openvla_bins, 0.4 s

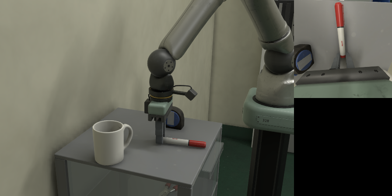R 40 116 1004, 0 94 33, -26 32 -91, 17. Camera 456, 0 -94 -33

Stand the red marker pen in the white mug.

128 88 114 128 128 128 38
